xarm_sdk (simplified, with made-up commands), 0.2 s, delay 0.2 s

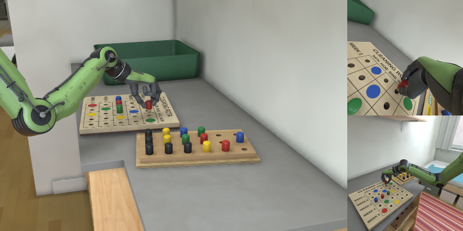R 581 -337 871, 20 -10 -97, 88 -42 22, 15, tips 15 32 124, 23 63 125, 6 62 125, -10 42 56. Base. Camera -363 -1194 1299, 73 58 -35, 62 -79 -1
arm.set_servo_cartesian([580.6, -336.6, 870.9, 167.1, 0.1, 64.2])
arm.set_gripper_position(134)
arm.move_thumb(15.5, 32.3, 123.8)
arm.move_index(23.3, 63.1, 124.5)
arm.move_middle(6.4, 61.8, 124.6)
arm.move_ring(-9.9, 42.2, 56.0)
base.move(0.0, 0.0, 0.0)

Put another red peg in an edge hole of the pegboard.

arm.set_servo_cartesian([579.0, -336.8, 860.9, 167.2, 0.0, 64.8])
arm.set_gripper_position(4)
arm.move_thumb(14.5, 42.3, 120.8)
arm.move_index(22.6, 58.9, 123.3)
arm.move_middle(6.3, 57.5, 123.0)
arm.move_ring(-9.9, 43.2, 56.0)
base.move(-0.1, 0.0, 0.0)
